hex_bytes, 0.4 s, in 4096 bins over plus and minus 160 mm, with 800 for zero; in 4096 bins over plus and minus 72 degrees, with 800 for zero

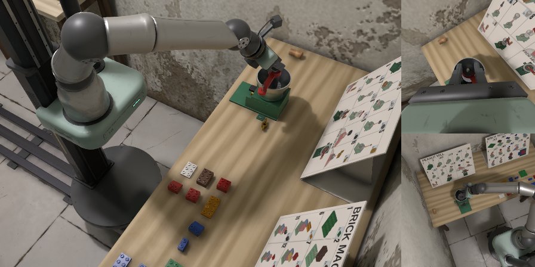R 199 787 809, 59 74 32, 48 0 -88, 28. Camera 1765, -2 82 58, 100 3 0

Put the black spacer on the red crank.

7B47FA863800800800FFF
